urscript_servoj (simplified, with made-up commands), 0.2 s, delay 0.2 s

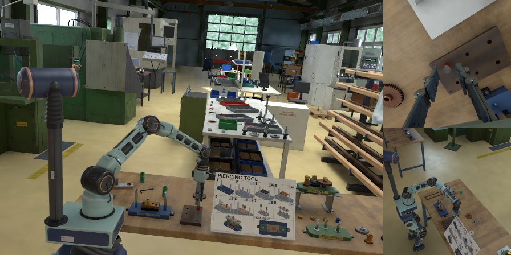R joints 29 52 -32 76 29 60 41, 429 -445 80, 0 1 -100, -96 29 0, 40. Torso joints 399. Base. Camera -1326 -420 906, 97 3 -23, 5 -100 8
servoj([0.5148, 0.9098, -0.5536, 1.3322, 0.5052, 1.0449, 0.7125])
rq_move(182)
set_torso([0.399])
set_base([0.000, 0.000, 0.0000])

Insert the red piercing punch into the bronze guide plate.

servoj([0.5111, 0.9082, -0.5530, 1.3423, 0.5075, 1.0295, 0.7127])
set_base([0.000, 0.000, -0.0001])
